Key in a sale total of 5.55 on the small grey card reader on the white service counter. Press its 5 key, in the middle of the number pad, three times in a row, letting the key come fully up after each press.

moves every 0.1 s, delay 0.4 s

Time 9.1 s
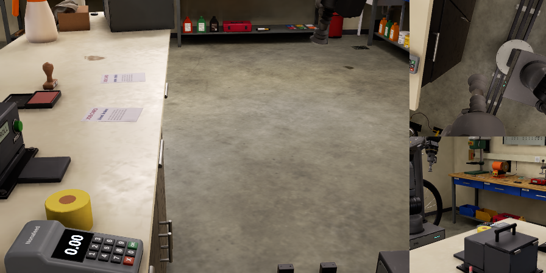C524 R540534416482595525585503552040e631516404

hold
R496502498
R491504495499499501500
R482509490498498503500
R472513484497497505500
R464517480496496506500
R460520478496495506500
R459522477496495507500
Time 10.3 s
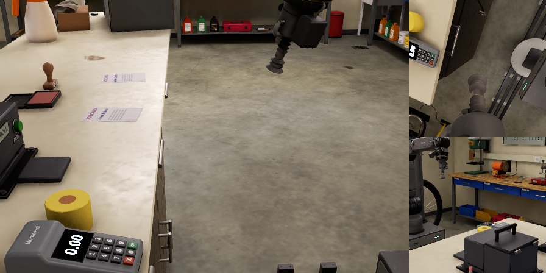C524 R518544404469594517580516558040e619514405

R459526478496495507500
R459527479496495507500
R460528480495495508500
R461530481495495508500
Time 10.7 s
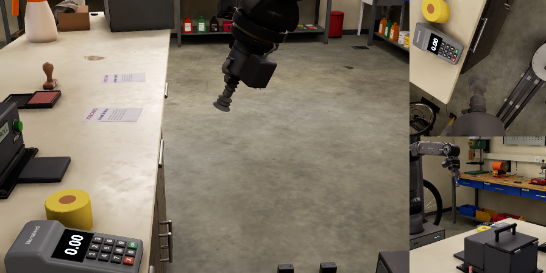C524 R500555395459591508573528562040e606514406

R462532482495495507500
R466534485496496507500
R471533489496496507500
R479527493497497505500
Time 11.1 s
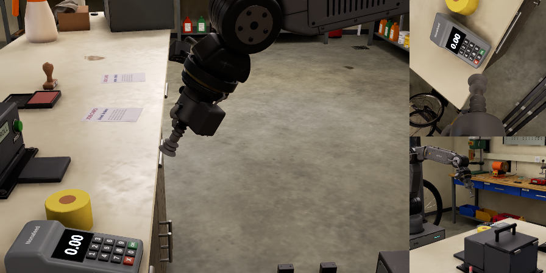C524 R482567386450586499565539565040e592516406

R487520497498498504500
R494512499
hold
hold
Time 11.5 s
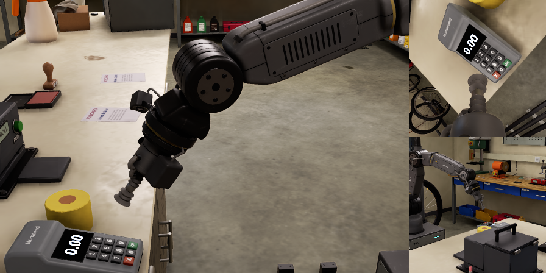C524 R469581381443582491558548566040e580520405

hold
R497507499
R493514498
R490520498
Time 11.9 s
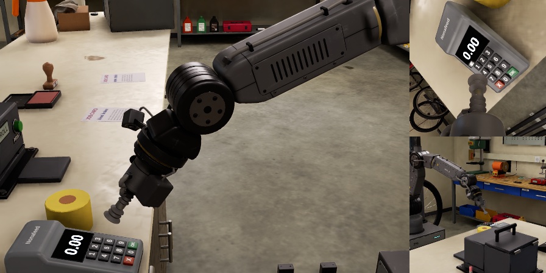C524 R468584380441580490556550566040e579521406

R490523498
R490522498
R492519498
R495511499
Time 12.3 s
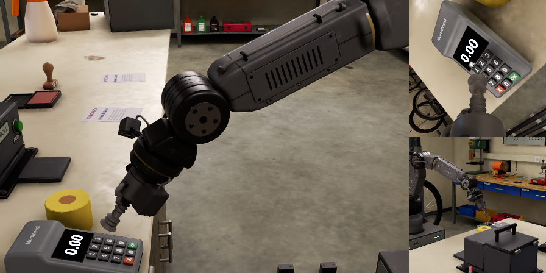C524 R465590380441580490556550566040e575523405

R499504500
R503495501
R506487501
R505489501
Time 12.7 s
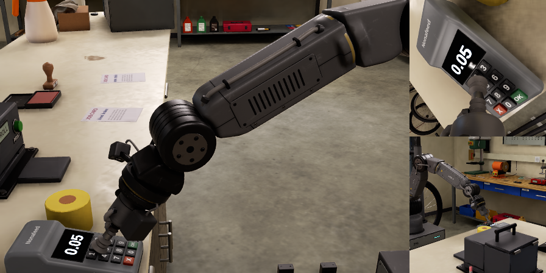C524 R462597379441580490556550566040e570525405

R502497500
R496508499
R493515499
R495512500
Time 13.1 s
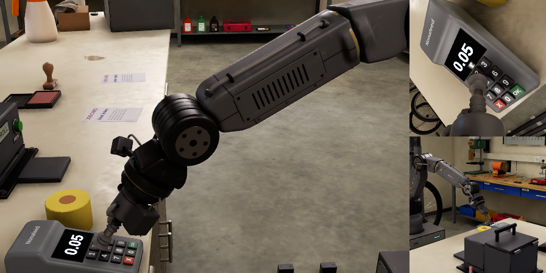C524 R464593380441580490556550566040e573524405

R499504500
R503494501
R506487501
R505489501
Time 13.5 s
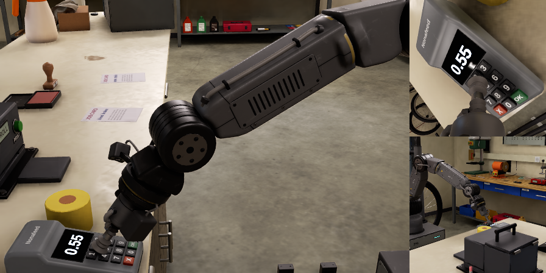C524 R462597379441580490556550566040e570526405

R501497500
R496508499
R493515499
R495511499
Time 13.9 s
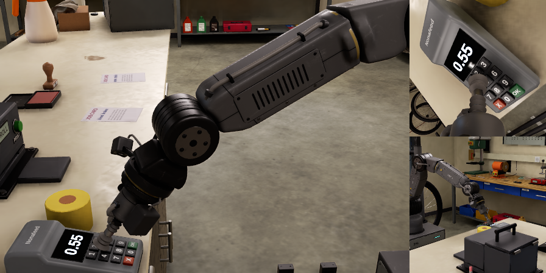C524 R464593380441580490556550566040e573524405

R499504500
R504494501
R507485501
R510476501
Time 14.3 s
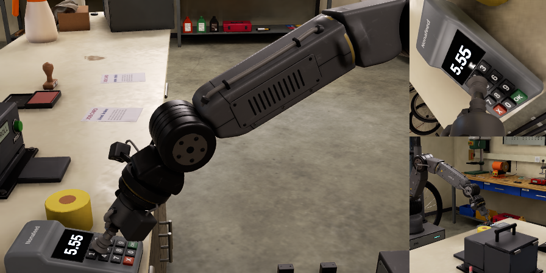C524 R462597379441580490556550566040e570526405

R513470502
R515467503
R514467503
R512472501
